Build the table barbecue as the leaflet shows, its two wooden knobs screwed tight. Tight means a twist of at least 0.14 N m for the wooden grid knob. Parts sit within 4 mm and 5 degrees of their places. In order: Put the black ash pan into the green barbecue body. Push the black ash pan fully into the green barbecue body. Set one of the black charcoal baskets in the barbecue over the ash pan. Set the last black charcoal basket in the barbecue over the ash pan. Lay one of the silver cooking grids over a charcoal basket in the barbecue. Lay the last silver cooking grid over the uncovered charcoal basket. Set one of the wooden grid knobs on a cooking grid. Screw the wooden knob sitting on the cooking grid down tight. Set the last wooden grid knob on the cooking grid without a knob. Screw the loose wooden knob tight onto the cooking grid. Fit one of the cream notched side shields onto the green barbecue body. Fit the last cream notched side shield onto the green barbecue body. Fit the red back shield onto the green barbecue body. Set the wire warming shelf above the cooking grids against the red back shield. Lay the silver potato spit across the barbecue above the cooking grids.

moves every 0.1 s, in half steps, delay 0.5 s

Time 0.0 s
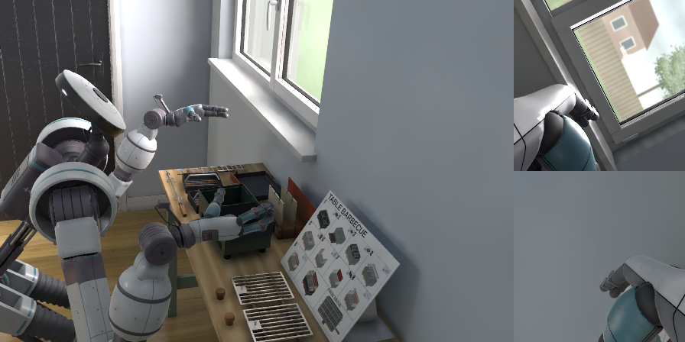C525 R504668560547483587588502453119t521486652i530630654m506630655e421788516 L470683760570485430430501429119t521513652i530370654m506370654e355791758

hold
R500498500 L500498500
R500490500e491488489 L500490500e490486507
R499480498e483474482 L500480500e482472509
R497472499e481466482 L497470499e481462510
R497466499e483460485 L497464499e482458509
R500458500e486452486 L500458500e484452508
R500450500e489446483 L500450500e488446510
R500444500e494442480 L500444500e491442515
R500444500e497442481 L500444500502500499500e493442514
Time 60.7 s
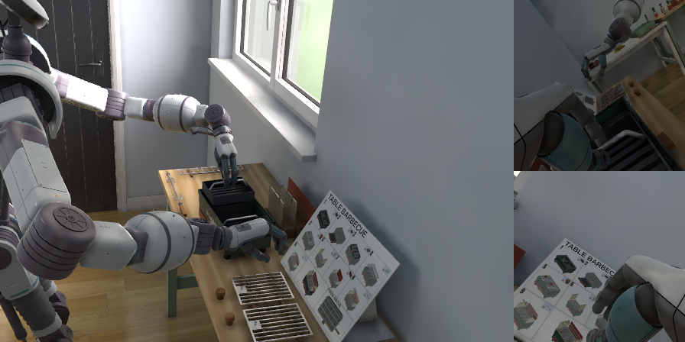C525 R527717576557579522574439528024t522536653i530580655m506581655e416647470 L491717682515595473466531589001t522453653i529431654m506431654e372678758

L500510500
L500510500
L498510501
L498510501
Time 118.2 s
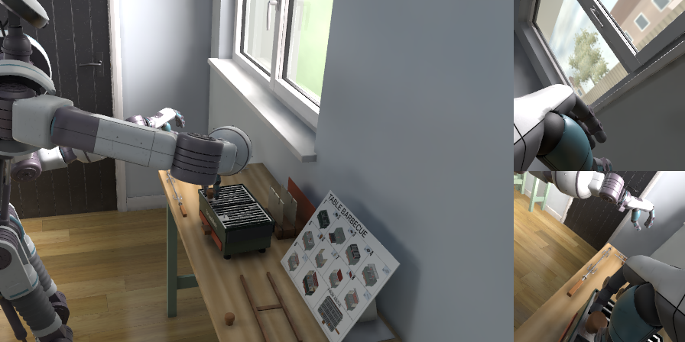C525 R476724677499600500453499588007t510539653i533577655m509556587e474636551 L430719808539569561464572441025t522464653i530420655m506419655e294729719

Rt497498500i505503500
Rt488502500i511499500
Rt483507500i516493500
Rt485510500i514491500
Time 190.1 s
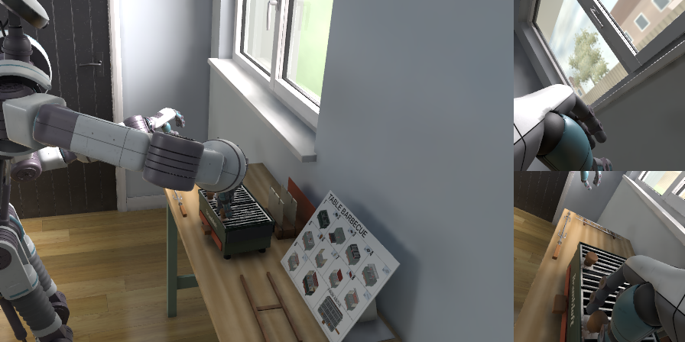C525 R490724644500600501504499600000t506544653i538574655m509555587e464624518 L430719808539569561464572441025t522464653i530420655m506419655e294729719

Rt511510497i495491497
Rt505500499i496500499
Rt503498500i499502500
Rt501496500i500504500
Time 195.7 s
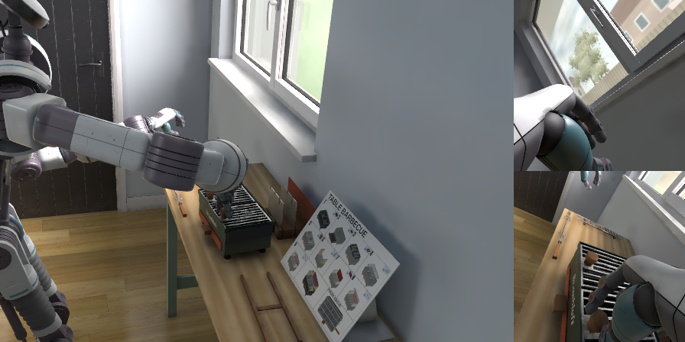C525 R490724644500600501504499600000t504545653i540572654m509555587e464624518 L430719808539569561464572441025t522464653i530420655m506419655e294729719

Rt513507497i493493497
Rt512509497i493492497
Rt511510497i494491497
Rt510511497
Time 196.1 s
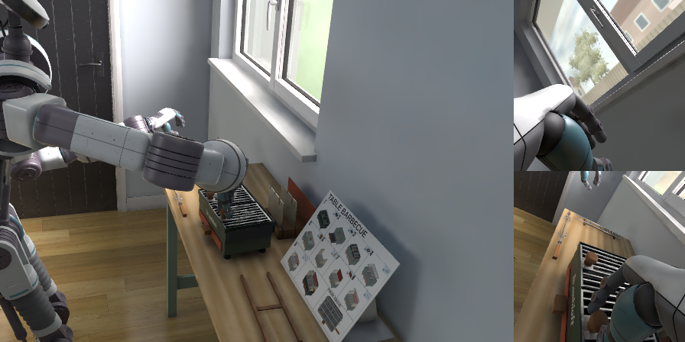C525 R490724644500600501504499600004t508542653i536576655m509555587e464624518 L430719808539569561464572441025t522464653i530420655m506419655e294729719

Rt504499500i498502500
Rt502496499i500505500
Rt499496499i502504500
Rt492499500i507501500
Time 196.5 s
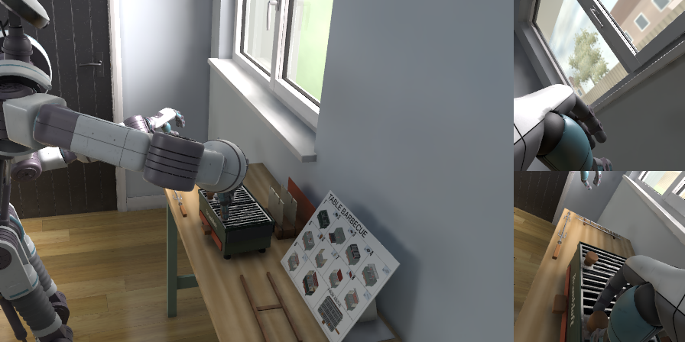C525 R490724644500600501504499600011t517537653i526580655m509555587e464624518 L430719808539569561464572441025t522464653i530420655m506419655e294729719

Rt485503500i513496500
Rt483508500i516492500
Rt488510500i512491500
Rt497510500i504491499
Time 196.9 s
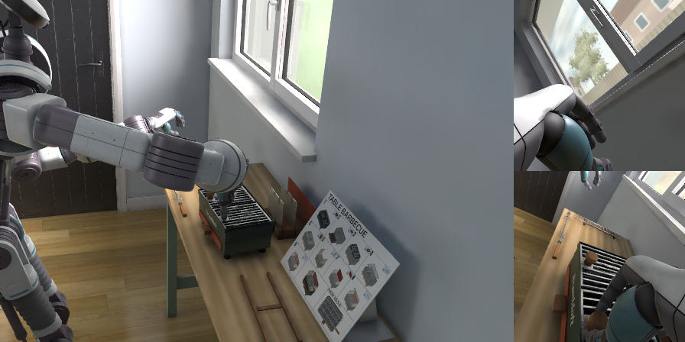C525 R490724644500600501504499600016t522534653i523584654m509555587e464624518 L430719808539569561464572441025t522464653i530420655m506419655e294729719

Rt505511499i496490498
Rt509511499i493489497
Rt509506500i494493498
Rt509505500i495494498
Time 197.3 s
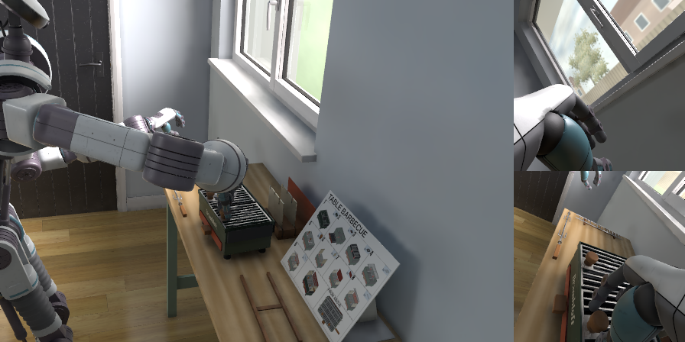C525 R490724644500600501504499600010t505537653i540579655m509555587e464624518 L430719808539569561464572441025t522464653i530420655m506419655e294729719

Rt511505499i495494497
Rt512505498i494495497
Rt513506498i493494497
Rt513507498i492494497
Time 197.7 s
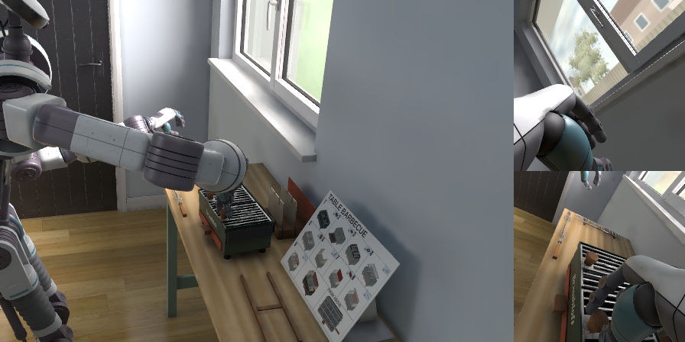C525 R490724644500600501504499600000t504545653i540573654m509555587e464624518 L430719808539569561464572441025t522464653i530420655m506419655e294729719

Rt513508497i493493497
Rt512510497i494491497
Ri496490498
Rt504499500i497501500
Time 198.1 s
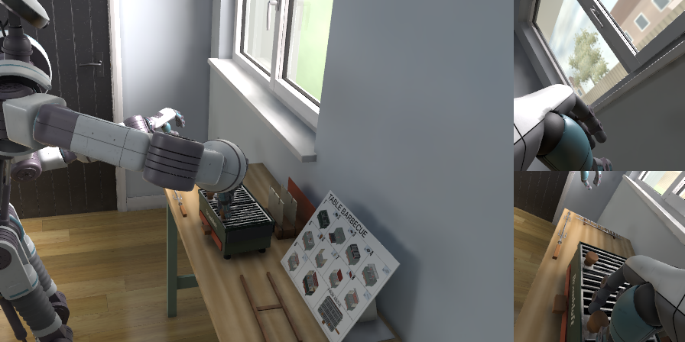C525 R490724644500600501504499600005t509540653i535577654m509555587e464624518 L430719808539569561464572441025t522464653i530420655m506419655e294729719

Rt502497500i499504500
Rt500496500i500504500
Rt495497500i504502500
Rt488501500i511498500
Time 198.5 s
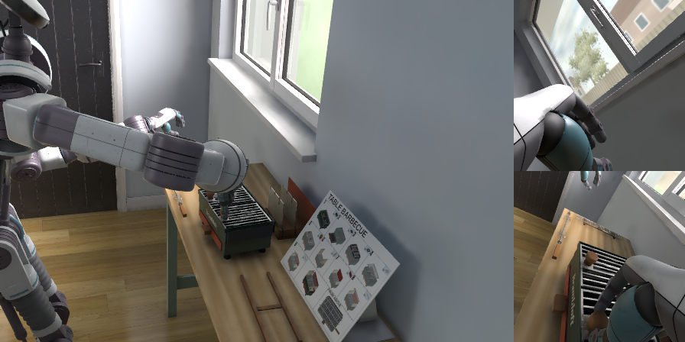C525 R490724644500600501504499600011t519537653i525581654m509555587e464624518 L430719808539569561464572441025t522464653i530420655m506419655e294729719

Rt483507500i516494500
Rt485510499i515491499
Rt493510499i507491499
Rt502510499i499491498
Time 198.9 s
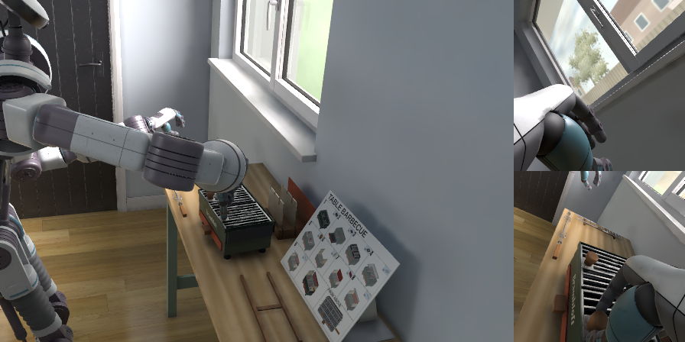C525 R490724644500600501504499600017t521533653i524585655m509555587e464624518 L430719808539569561464572441025t522464653i530420655m506419655e294729719

Rt508511499i494490498
Rt510507500
Rt509505500i495494499
R500502500t510505500i495494498
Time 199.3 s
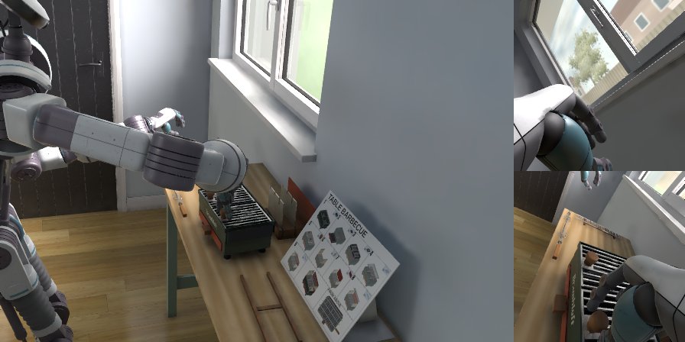C525 R490724644500600501504499600006t503540653i542577654m509555587e464624518 L430719808539569561464572441025t522464653i530420655m506419655e294729719

Rt511505499i494495497
Rt512505498i493495497
Rt513506498i492495497
Rt513507498i492493498
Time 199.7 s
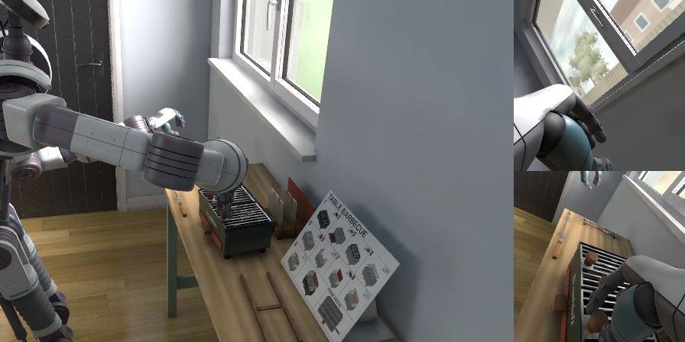C525 R490724644500600501504499600000t505545653i539573654m509555587e464624518 L430719808539569561464572441025t522464653i530420655m506419655e294729719

Rt513509497i493492497
Rt511510497i495491497
Rt506500500i497501500
Rt503498500i499503500
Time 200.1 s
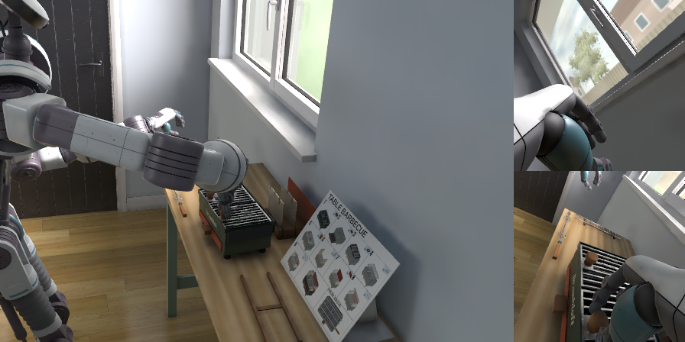C525 R490724644500600501504499600005t508541653i535576654m509555587e464624518 L430719808539569561464572441025t522464653i530420655m506419655e294729719

Rt502496499i500505500
Rt498497500i502503500
Rt491499500i509500500
Rt484504500i514495500
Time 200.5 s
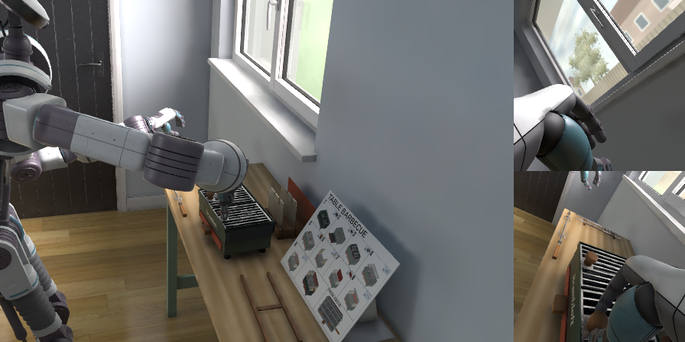C525 R490724644500600501504499600011t520536653i524581654m509555587e464624518 L430720808539569561464572441025t522464653i530420655m506419655e294729719

Rt483509500i515491500
Rt489510500i510491500
Rt499510499i502491499
Rt507511499i496490498
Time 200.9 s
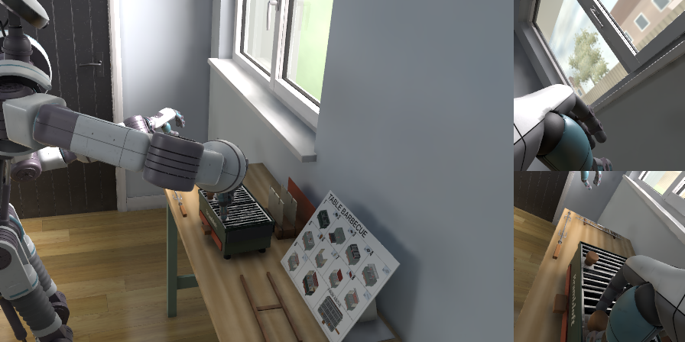C525 R490724644500600501504499600018t520533653i525585654m509555587e464624518 L430719808539569561464572441025t522464653i530420655m506419655e294729719

Rt510511499i494490497
Rt509506500i495493498
Rt510505500i495494498
Rt511505499i495494497
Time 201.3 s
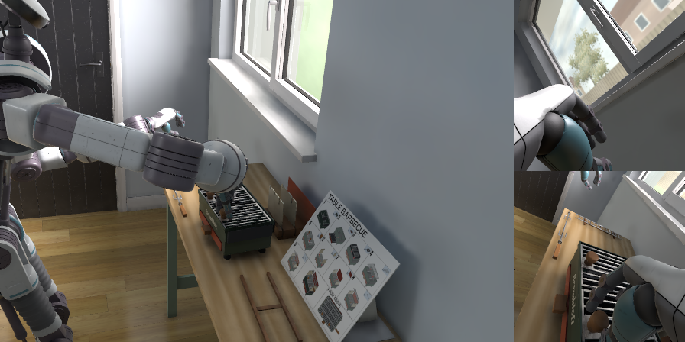C525 R490724644500600501504499600004t502541653i542576655m509555587e464624518 L430719808539569561464572441025t522464653i530420655m506419655e294729719

Rt512505498i494494497
Rt512506498i492494497
Rt513506498i492494497
Rt513508497i492493497
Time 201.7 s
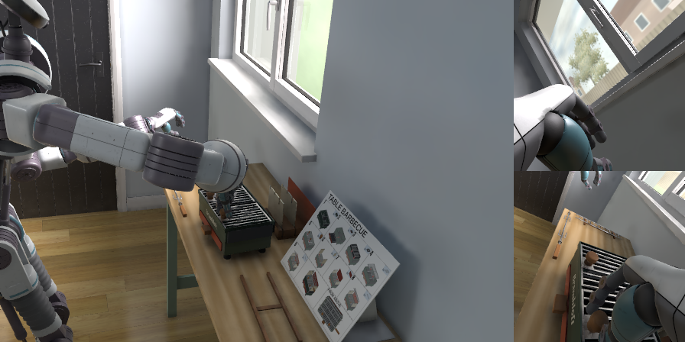C525 R490724644500600501504499600000t505544653i539573654m509555587e464624518 L430719808539569561464572441025t522464653i530420655m506419655e294729719

Rt512509497i494491497
Rt510510497
Rt504499500i498501500
Rt502496500i499504500
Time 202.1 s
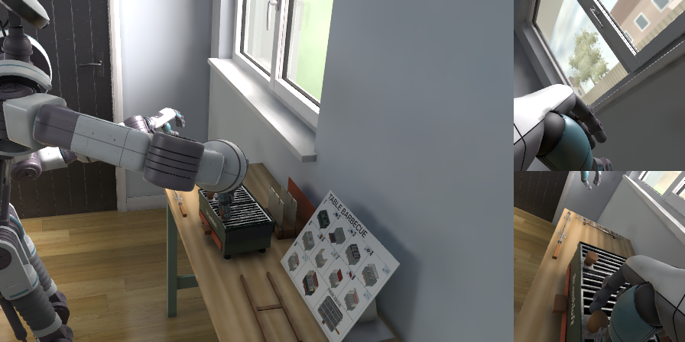C525 R490724644500600501504499600007t511539653i532578655m509555587e464624518 L430719808539569561464572441025t522464653i530420655m506419655e294729719

Rt500496500i500504500
Rt495498500i506502500
Rt487503500i513498500
Rt483508500i516493500
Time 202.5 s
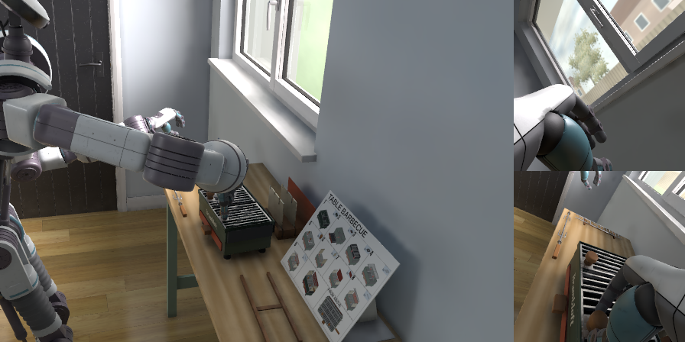C525 R490724644500600501504499600012t520536653i524581654m509555587e464624518 L430719808539569561464572441025t522464653i530420655m506419655e294729719

Rt485510500i513491500
Rt495510499i505491499
Rt504511499i498490498
Rt509511499i494489498
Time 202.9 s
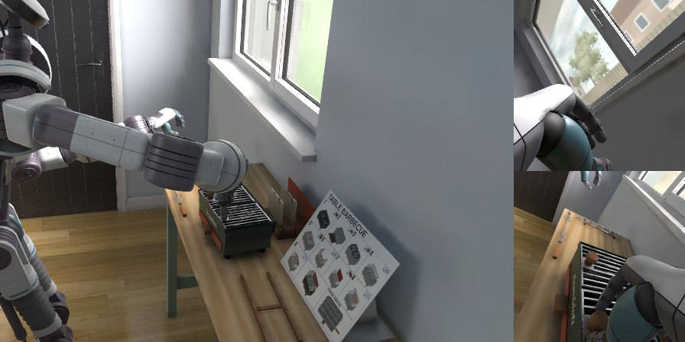C525 R490724644500600501504499600017t518532653i527585655m509555587e464624518 L430719808539569561464572441025t522464653i530420655m506419655e294729719

Rt510506500i495493498
Ri495494498
Rt510505499i494495497
Rt511505499i493495498
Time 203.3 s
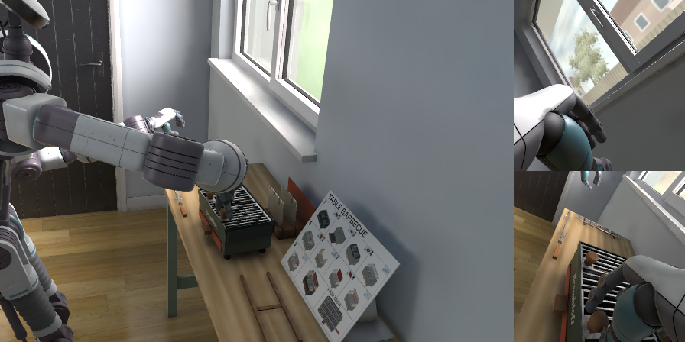C525 R490724644500600501504499600001t503544653i542574654m509555587e464624518 L430719808539569561464572441025t522464653i530420655m506419655e294729719

Rt513505498i493495497
Rt514506498i493494497
Rt514508497i493493497
Rt512509497i493491497
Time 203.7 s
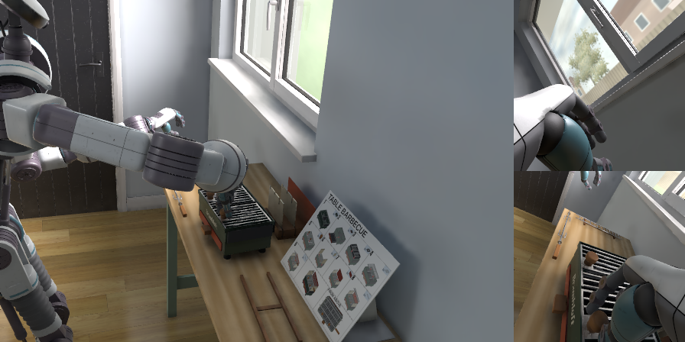C525 R490724644500600501504499600000t505544653i539574654m509555587e464624518 L430719808539569561464572441025t522464653i530420655m506419655e294729719

Rt510510497i495491497
Rt504500500i496501500
Rt502497499i499503500
Rt501496499i500504500
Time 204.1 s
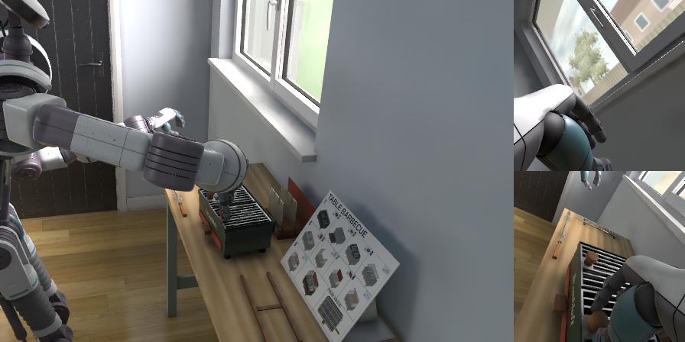C525 R490724644500600501504499600008t512539653i532579654m509555587e464624518 L430719808539569561464572441025t522464653i530420655m506419655e294729719

Rt497497500i504503500
Rt490500500i510500500
Rt484506500i515495500
Rt484510500i515491500
